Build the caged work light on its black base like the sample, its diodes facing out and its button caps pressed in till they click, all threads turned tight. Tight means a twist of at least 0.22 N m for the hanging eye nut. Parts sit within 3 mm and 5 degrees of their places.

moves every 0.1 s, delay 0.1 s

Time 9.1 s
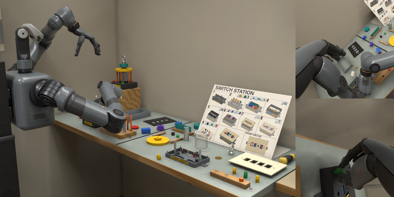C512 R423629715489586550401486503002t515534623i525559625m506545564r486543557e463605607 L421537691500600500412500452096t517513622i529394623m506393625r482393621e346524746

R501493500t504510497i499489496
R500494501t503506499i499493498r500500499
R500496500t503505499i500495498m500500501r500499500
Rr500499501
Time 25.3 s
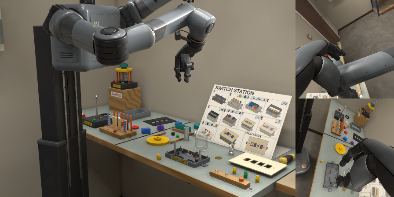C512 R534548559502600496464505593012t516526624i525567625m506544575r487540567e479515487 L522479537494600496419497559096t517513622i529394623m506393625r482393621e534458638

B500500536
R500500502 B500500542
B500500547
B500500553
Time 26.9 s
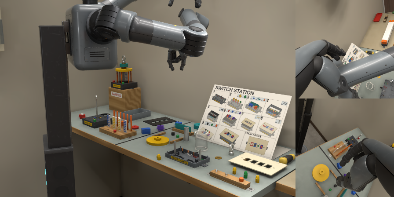C512 R532549644504600498409504540012t516526624i525567625m506544575r487540567e544515556 L538480620498600493401497484096t517513622i529394623m506393625r482393621e472459701

B500500583
B500500582
B500500579
B500500576
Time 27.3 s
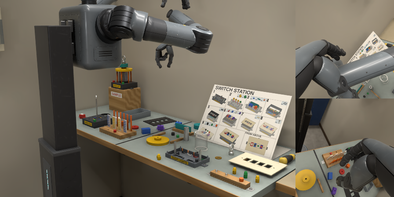C512 R516548668505600499401505516012t516526624i525567625m506544575r487540567e550515585 L529480647500600492408497460096t517513622i529394623m506393625r482393621e445459708

B500500574
B500500570
B500500566
B500500561
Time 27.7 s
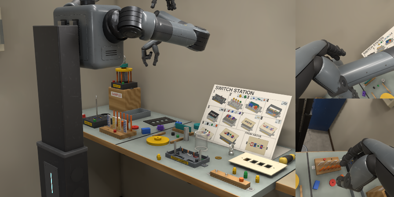C512 R499548685505600500400505494012t516526624i525567625m506544575r487540567e550515612 L515480667502600493419497441096t517513622i529394623m506393625r482393621e421459709

B500500556
L501500498 B500500550
B500500545
B500500539
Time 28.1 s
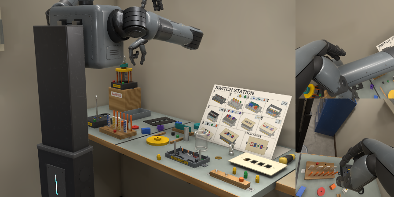C512 R483548695505600501403505477012t516526624i525567625m506544575r487540567e546515630 L502480680503600493430497428096t517513622i529394623m506393625r482393621e404459706

R501500499 B500500533
B500500526
B500500520
B500500513
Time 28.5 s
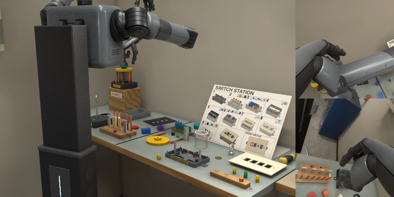C512 R473548700504600502405505468012t516526624i525567625m506544575r487540567e543515640 L494480686504600493438497422096t517513622i529394623m506393625r482393621e395459703

R501500499 L502499499 B500500506
hold
L501500499
hold
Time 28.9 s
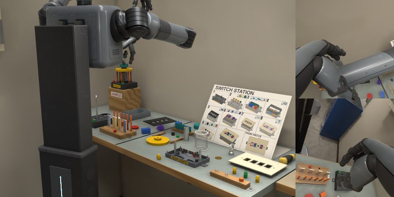C512 R472549700504600502406505466012t516526624i525567625m506544575r487540567e543515641 L493480687504600493439497421096t517513622i529394623m506393625r482393621e394458702

R500499500
hold
hold
hold
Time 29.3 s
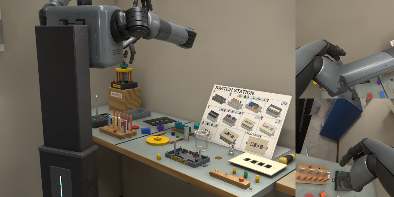C512 R472548700504600502406505467012t516526624i525567625m506544575r487540567e543515641 L493480687504600493439497421096t517513622i529394623m506393625r482393621e394458703

hold
hold
Lm500508500r500502501
Lm500530495r502525501
Li500501500m500553475r505554485
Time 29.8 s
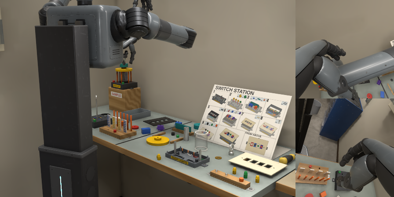C512 R472548700504600502406505467012t516526624i525567625m506544575r487540567e543515641 L493480687504600493439497421096t517513622i529394623m506398625r482395622e394458703

Lm500552455r505559459
Lm500531457r502539447
hold
hold
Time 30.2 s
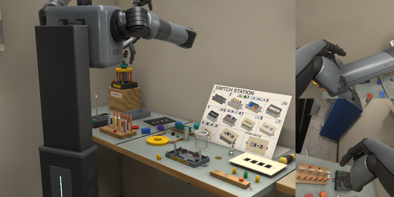C512 R472548700504600502406505467012t516526624i525567625m506544575r487540567e543515641 L493480687504600493439497421071t517513622i529395624m506455579r487459577e394458703

Lr500500495
R501501499500501500500t500497500i500503500
R508505495499504500500t501492500i501507500
R516510490498508499500
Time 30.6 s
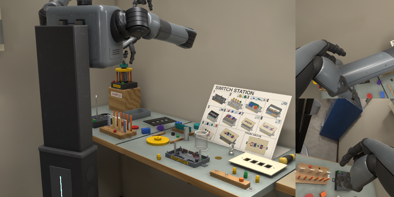C512 R472549700504600501405505468014t516525624i525568625m506544575r487540567e544516639 L493480687504600493439497421071t517513622i529395624m506456575r487459567e394458703

R525515485497512499500t500495500
R532519481496516499500
R534521480496517499500
R534521480496517499500 L500502499500501500500t500497501i499508502
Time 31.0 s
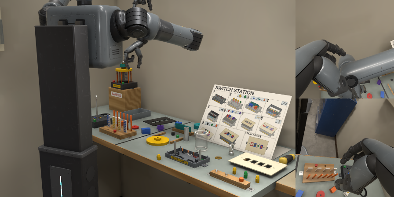C512 R484556693506600495401505488023t517519624i526574625m506544575r487540567e553518625 L493480687504600493439497421071t517513622i529395624m506456575r487459567e394458703

R534521480495517500500 L500510501501505500500t500492502i499514502
R533521481495517500500 L500519503502510501500t500488502i499515501
R533522481496517500500e511493462 L500527504502514501500t500489501i499511500
R534522480496517500500 L501531504502517501500t500489500i499510500
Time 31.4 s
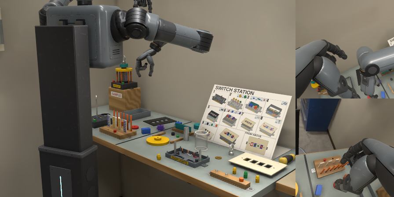C512 R499566684503599487401505514023t517519624i526574625m506544575r487540567e559517607 L493486688502600495431498428054t517503624i528410625m506456575r487459567e392463705

R535521480496517500500 L501533504502518501500t500490500i499511500
R534521480496517501500 L501533503503518501500t500490500i499511500
R534521480495517501500 L501533503503518500500t500490500i499511500
R535521480495517501500 L501533503502518500500t500491500i499512500
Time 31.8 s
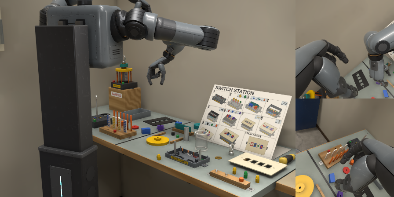C512 R514575675498598481408506539023t517519624i526574625m506544575r487540567e561513592 L494500690499600499414499449036t517491624i526423625m506456575r487459567e388473709

R535521480496516502500 L501533504502517500500t500492500i500506500e491519505
R534522480497516502500 L501533504503517500500t500492500i500505500e491517504
R535522480497517502500 L501533504503518500500t500491500
R535521479496517502500 L501532504503518499500t500497499i500507498m500500499
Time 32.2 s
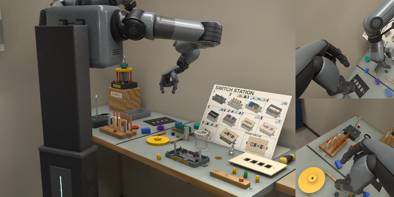C512 R530585667490597477421506561023t517519624i526574625m506544575r487540567e561509580 L494515692499600503403500475021t517481624i525432625m506456575r487459567e384482711

R535521479496517502500 L500533503502517499500t501485496i499517494m500500497r500500497
R533521480497516502500e498492488 L500533503502517499500t500497500i500499500m500501500r500501500
R530519482498514503500e498495490 L499533503503518499500t500493499i500503500m500500499r500500499
R525515485498512502500e498498492 L498534503503518499500t499504502i501490503m500500502r500500501
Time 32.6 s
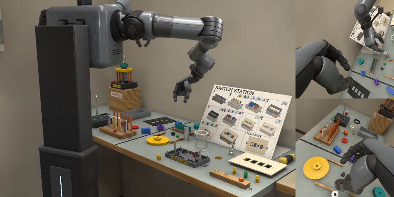C512 R545594658480595476438507578023t517519624i526574625m506544575r487540567e560506575 L495530693501600506400501502007t518472623i525440623m506457574r487460566e382491712

R517511489498509501500e499499496 L498535502502517499500
R511507493499506501500 L497535501502518498500m500500501r500500501
R505503498 L494535500502518498500t500501500
L492535500502518498500
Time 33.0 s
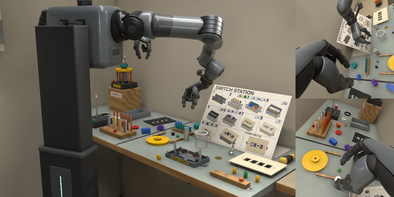C512 R552598654474594477448507585023t517519624i526574625m506544575r487540567e559506573 L494545694506599509404503529014t517475624i525433625m506456575r487460566e379499712

L490537498502517498500e494514498
L487539496502517498500e493512498
L482541492502518498500
L478542489502518498500
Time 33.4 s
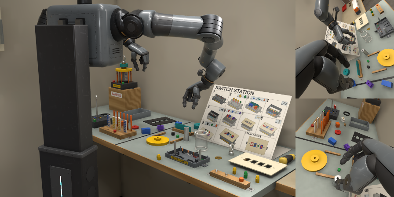C512 R552599654474594477448507585023t517519624i526574625m506544575r487540567e559506573 L489563693511599510416504554014t517474624i525433625m506456575r487460567e376505711

L476541488502517498500
L474544487502517498500
L474544487501518498500
L474544487501518498500
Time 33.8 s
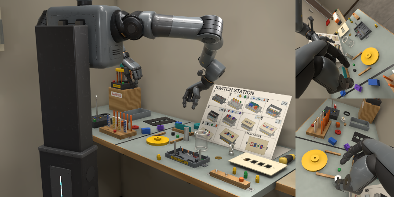C512 R552598654475594477448507585023t517519624i526574625m506544575r487540567e559506573 L478581687517598508433505574014t517475624i525433625m506456575r487460567e370513708

L474543488501517497500
L474543487501517497500e493514494
L474543488501517498500
L476541488501516498500
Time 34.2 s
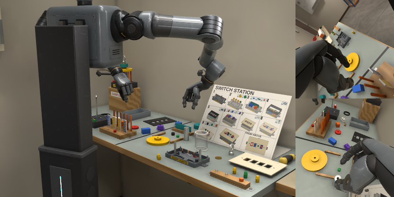C512 R552598654474594477448507585023t517519624i526574625m506544575r487540567e559506573 L467601681522597505455506589014t517475624i525433625m506456575r487460567e367521705

L479536489500514498500
L483528492500512498500
L488520494500509499500
L492512496500505500500
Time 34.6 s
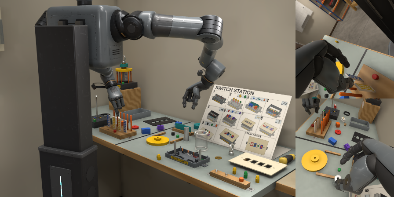C512 R552598654475594477448507585023t517519624i526574625m506544575r487540567e559506573 L458615676526597499474507596014t517475624i525433625m506456575r487460567e366527703

L496505499
L499501500
L500500500
hold
L500502500
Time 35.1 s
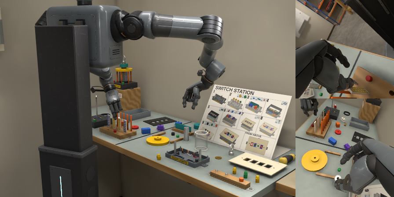C512 R552598654474594477448507585023t517519624i526574625m506544575r487540567e559506573 L457618676526597499477507597014t517475624i525433625m506456575r487460567e366528703

L500509500
L499518501
L498527502
L498530502e508514495
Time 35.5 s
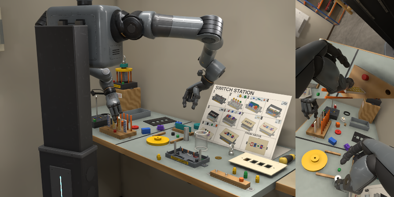C512 R552598654475594477448507585023t517519624i526574625m506544575r487540567e559506573 L456625676526597499477507597014t517475624i525433625m506456575r487460567e368532701

L498526501e508512496
L499520501e506509497
L499515500
R500499499 L500510499
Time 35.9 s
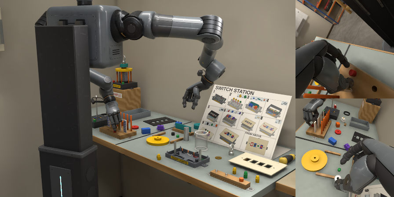C512 R552598654475594477448507585023t517519624i526574625m506544575r487540567e559506573 L456635677526597499477507597014t517475624i525433625m506456575r487460567e371536700

L500505499
hold
hold
Lt501496500i500503500
Lt501495500i500505500
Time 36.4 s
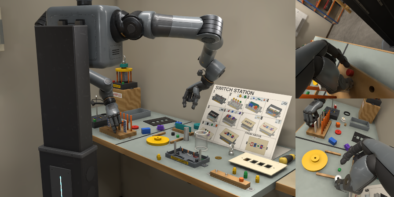C512 R552598654475594477448507585023t517519624i526574625m506544575r487540567e559506573 L456636676526597499477507597014t516475624i525433625m506456575r487460567e371537699

Lt500495500i499505500
Lt500495500i499505500
Lt501495500i500505500
Lt501494500i500506500
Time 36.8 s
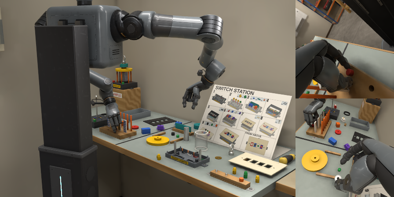C512 R552598654475594477448507585023t517519624i526574625m506544575r487540567e559506573 L456636677526597499477507597007t516471624i525439625m506456575r487460567e371537699

Lt501494500i500501500
Lt501494500
Lt501495498i499506498
Lt502491497i499512496m500500497r500500498
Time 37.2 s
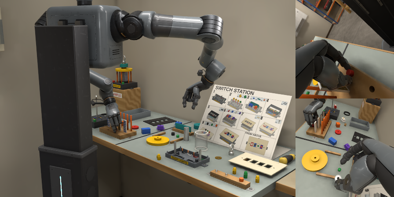C512 R552598654475594477448507585023t517519624i526574625m506544575r487540567e559506573 L456636677526597499477507597003t516468624i525439626m506456575r487460567e371537699

Lt502487496i498517494r500500497
Lt502487496m500500497
L500499502m500500497r500500497
L500492502m500500497r500500497
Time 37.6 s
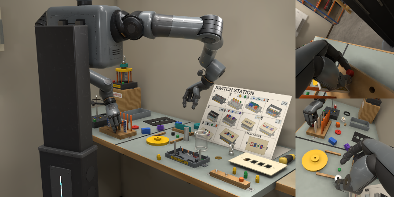C512 R552598653474594477448507585023t517519624i526574625m506544575r487540567e559506573 L456636676526597499477507597001t515467623i524442625m506456572r487460564e371537699

L498485502t504487496m500500497
L493484506500499500500m500500497r500500497
L486488509500498500500
L474491516500495500500m500500497r500500497
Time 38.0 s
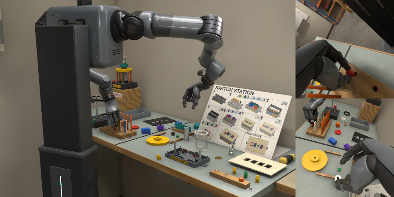C512 R552598654474594477448507585023t517519624i526574625m506544575r487540567e559506573 L454630678526597499476507597001t515467623i524442625m506456568r487459560e366533700

L464493522500492500500
L460493526500491500500m500500497r500499498e466479493
L458493527500491500500e469478492
L460493530500491500500e472479491
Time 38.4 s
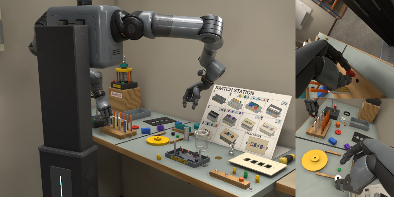C512 R552598654474594477448507585023t517519624i526574625m506544575r487540567e559505573 L438627688526597503465507593001t515467623i524442625m506456565r487459558e352524697

L462494531500490500500m500499499r500499499
L466495535500490500500
R500500500 L469496538499490500500
L473498543500490500500
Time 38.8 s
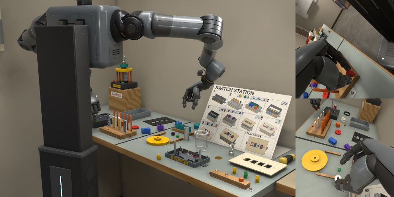C512 R552598654474594477448507585023t517519624i526574625m506544575r487540567e559506573 L422624703525597506451507587002t515467623i524442625m506455563r487458557e343518693

L477499544500491500500
L479499544500491501500e503499503
L481499542500491501500
L484499537500492500500
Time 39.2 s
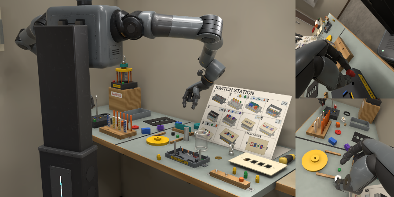C512 R552598654475594477448507585023t517519624i526574625m506544575r487540567e559506573 L412623722524597510439507579002t515467623i524442625m506455563r486458557e343518693

L487500530500494500500
L490500520500496500500
L494499513
L498500505501499500500
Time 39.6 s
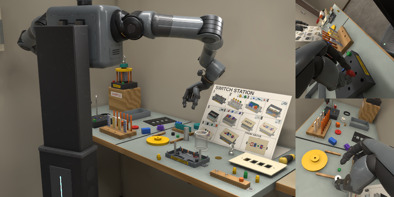C512 R552598654475594477448507585023t517519624i526574625m506544575r487540567e559506573 L406623734523597511433508573002t515467623i524442625m506455563r486458557e345520694

hold
hold
L500501500
L500507499
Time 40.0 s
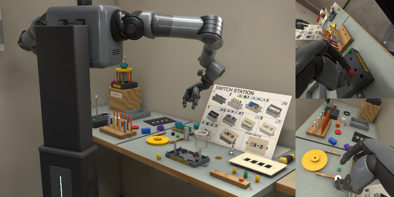C512 R552598654474594477448507585023t517519624i526574625m506544575r487540567e559506573 L406623735523596512432507573002t515467623i524442625m506455563r486458557e345520693

L501513498501500500500
L500514499t505487496r500499500
L500512499
L500508499501500500500
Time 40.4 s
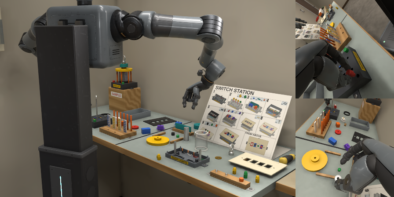C512 R552598654475594477448507585023t517519624i526574625m506544575r487540567e559506573 L406628734523596513432506573002t515467623i524442625m506455563r486457557e347524693

L500505500
L500504500
L500504500
L500503500
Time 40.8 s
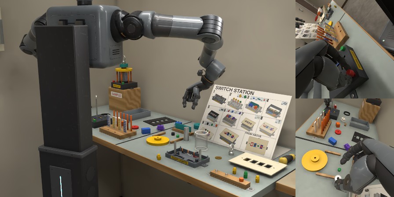C512 R552598654475594477448507585023t517519624i526574625m506544575r487540567e559506573 L406630734523596514432506573002t516467623i524442625m506455563r486457557e347525693

hold
hold
hold
L500501500e502498502
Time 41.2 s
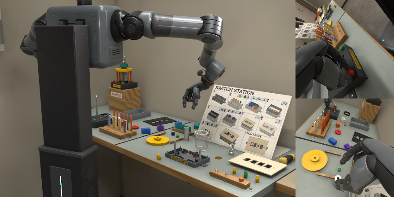C512 R552598654475594477448507585023t517519624i526574625m506544575r487540567e559506573 L406631734523596514432506573002t516467623i524442625m506455563r486457557e347526693

L500503500t503490497i499511496
L500503500t501497499i500504499
Lt500501500i500499500
Lt500501500i500498500
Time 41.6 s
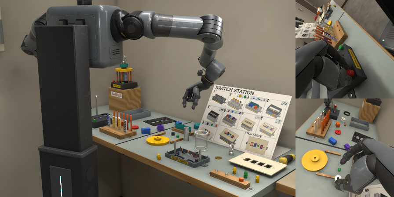C512 R552598654474594477448507585023t517519624i526574625m506544575r487540567e559506573 L406632734523596514432506573004t516469624i524442625m506455563r486457557e348526694

Lt500501500i500498500
Lt500502500i500498500
Lt501505500i501494500m500500502r500501501
Lt501506500i501492500m500501506r500501505
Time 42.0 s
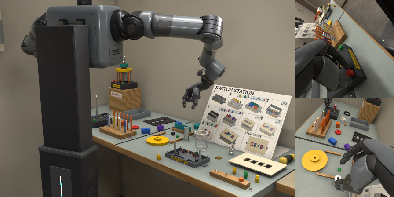C512 R552598654474594477448507585023t517519624i526574625m506544575r487540567e559506573 L406632734523596514432506573008t516471624i525439625m506455564r486457557e348526694

Lt501503500i501492500m500502507
Li500496500m500501507r500501505
L500499500t500499500i500501500m500500506r500501505
L500493501i500502500r500501504
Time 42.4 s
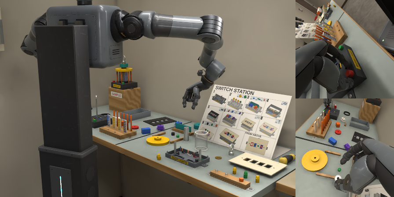C512 R552598654474594477448507585023t517519624i526574625m506544575r487540567e559506573 L406632734523596514432506573014t516474624i525432625m506457572r487459563e348526694

L500488501499499502500r500501503
L499489503498499506500r500501502
L498494506496499509500
L498497509495500512500
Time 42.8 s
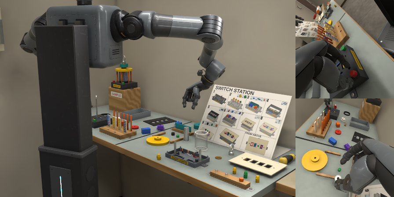C512 R552598654475594477448507585023t517519624i526574625m506544575r487540567e559506573 L405628735515598511431503572013t516474624i525434625m506456574r487460566e349523695

L499499509494500514500
L499502508495499512500
L499504505497499509500
L498507502498500505500
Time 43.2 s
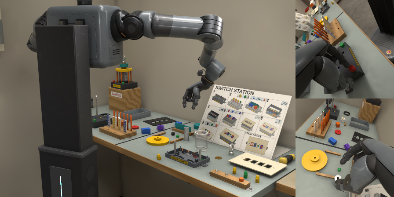C512 R552598654474594477448507585023t517519624i526574625m506544575r487540567e559506573 L404629739498600504430496572013t516474624i525434625m506456574r487460567e356523700

L499508500
L499512499
L498515500
L497518501
